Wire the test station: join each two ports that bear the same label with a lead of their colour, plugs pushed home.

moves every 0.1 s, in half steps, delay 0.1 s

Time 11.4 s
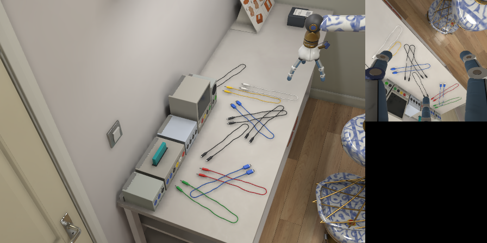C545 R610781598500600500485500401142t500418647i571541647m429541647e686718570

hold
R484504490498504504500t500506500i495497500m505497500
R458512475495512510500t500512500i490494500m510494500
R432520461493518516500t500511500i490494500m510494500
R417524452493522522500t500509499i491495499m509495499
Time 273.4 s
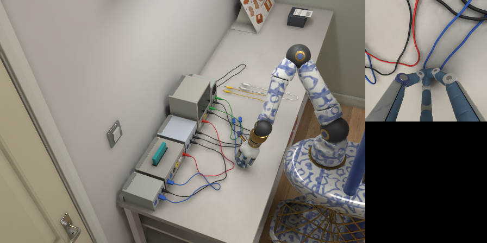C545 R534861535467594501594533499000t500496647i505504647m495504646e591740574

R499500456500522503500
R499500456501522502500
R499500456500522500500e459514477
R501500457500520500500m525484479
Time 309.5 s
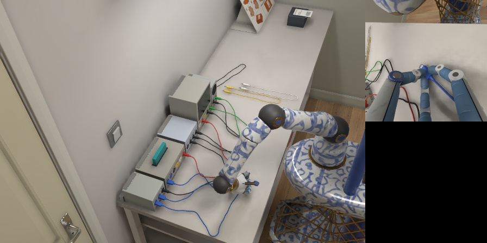C545 R536860509546572552452569446010t500491643i514505645m486504645e556759509

hold
hold
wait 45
R500496500
R500490500
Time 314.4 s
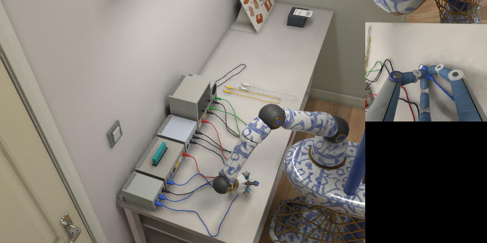C545 R536860509546572552452569446009t500492643i514504645m486503645e556759509

R501484502
R501474502
R500466500
R500470500
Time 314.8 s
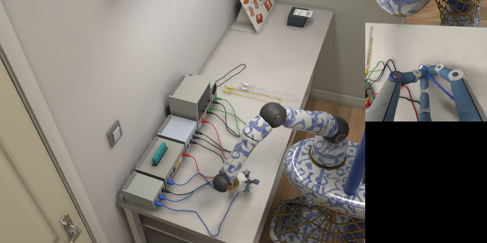C545 R536857509546572552452569446009t500492643i514504645m486503645e557757510

R500484500
hold
hold
hold
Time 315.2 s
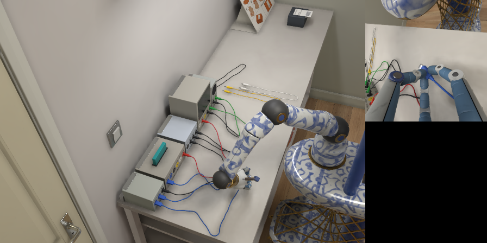C545 R536853509546572552452569446009t500492643i514504645m486503645e558754511

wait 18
R500492500
R500482500
R494474500500496500500
R487470500500492500500
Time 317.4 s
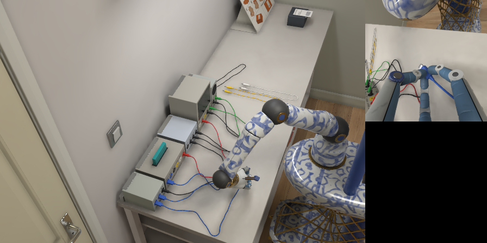C545 R536851509546572552452569446009t500492643i514504645m486503645e559753511

R476468500500482500500
R466466500500470500500
R462468501502464499500
R460474500503462500500
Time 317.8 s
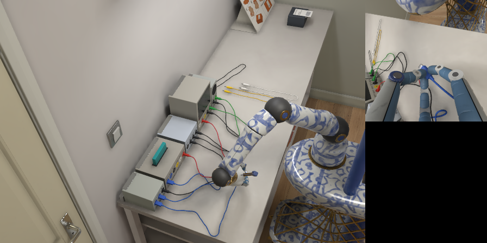C545 R530844509539572557460569440009t500492643i514504645m486503645e561751510

R457478499503464500500
R455482499501464502500
R452486502500464500500
R453488501502462499500
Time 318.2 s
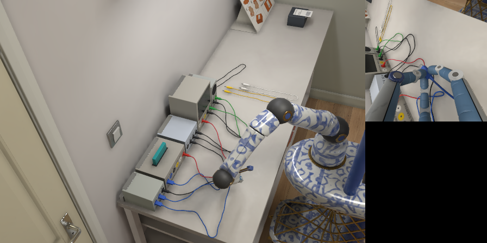C545 R521839510522571566478570432009t500492643i514504645m486503645e562750508

R453492501503462500500
R453494501501464502500
R452496502501464502500
R452498502501462502500
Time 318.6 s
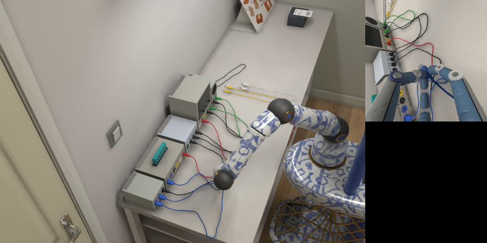C545 R510837510504571571497571429009t500492643i514504645m486503645e563750507

R452500502501462502500
R452500502501462502500
R452502502498464501500
R452504502498464501500
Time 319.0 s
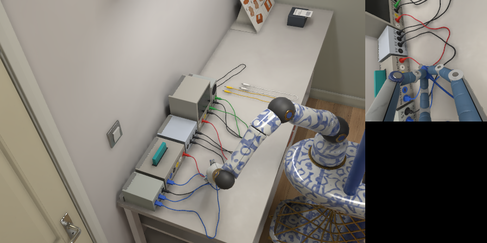C545 R498837511484570570517572432009t500492643i514504645m486503645e563749508

R453506503501462502500
R453506503501462502500
R453508503501464502500
R453512503500464503500
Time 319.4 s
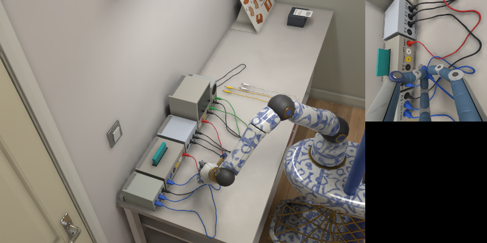C545 R487838511465570563535572440009t500492643i514504645m486503645e563748510

R454516505500464503500
R456518506498462501500
R457522508500462500500
R458524509501464502500
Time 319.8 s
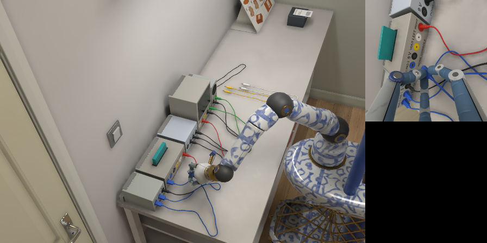C545 R476842511449569551549572451009t500492643i514504645m486503645e562748514

R461528512500464503500
R465532514498464501500
R470530515498474501500
R476526512498486501500
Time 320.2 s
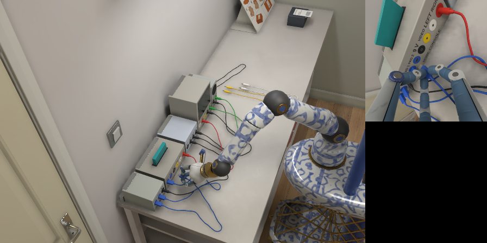C545 R467848513437569536560573467009t500492643i514504645m486503645e560750518

R487516509498494501500
hold
Rt500501500i488497495m512498495
R502498499500500500500
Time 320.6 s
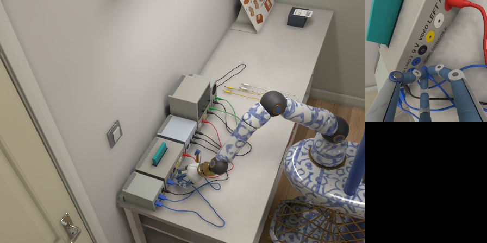C545 R464851515434568531562573470009t500492643i514504645m486503645e558752520

hold
R500500500
R493500504499498496500
R487498506496496493500
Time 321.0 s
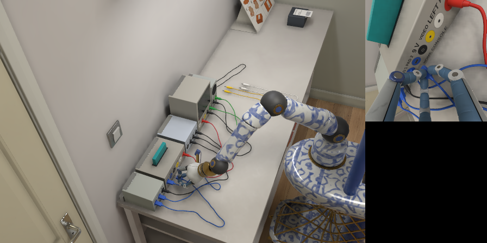C545 R464851515434568531562573471008t500493643i514504645m486503645e558752520

R485496507496496493500t500501500i487497495m513497495
R488496508
R488498505499498498500
R491500505
